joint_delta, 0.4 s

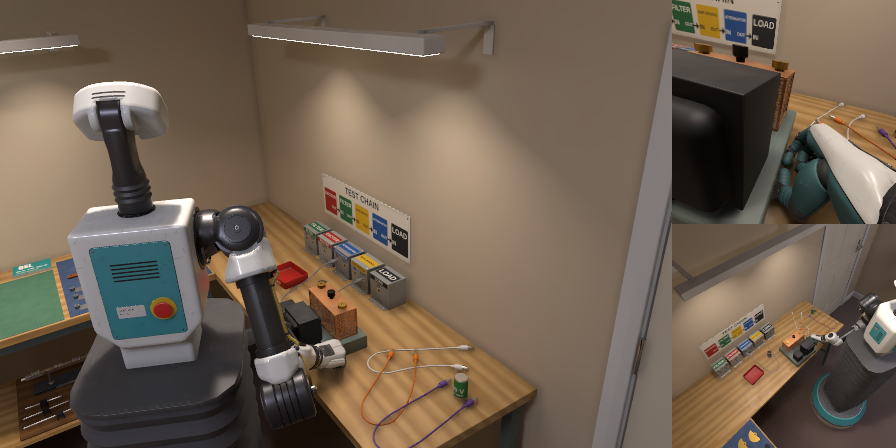R joints -38 11 99 -60 -39 130, 249 -358 11, 51 -1 -86, 32 -93 20, 0, tips 17 38 105, 18 57 107, 7 43 74, -10 40 66, -21 39 60. Torso joints 458. Base. Camera -980 -288 997, 91 -9 -41, -12 -99 -6

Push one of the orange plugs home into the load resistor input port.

R539488493518500456501t504500502i501497500m500500500l500500499 B500500500
